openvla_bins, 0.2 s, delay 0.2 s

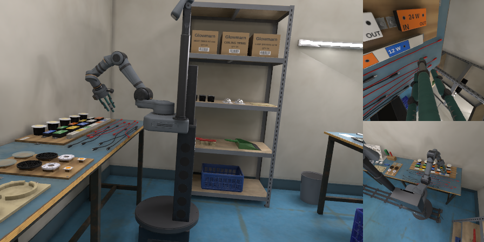R -531 -93 1912, 28 71 65, -51 -47 72, 44. Base. Camera 1124, 6 -99 -16

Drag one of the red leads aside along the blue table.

142 133 152 151 112 117 49 128 128 128
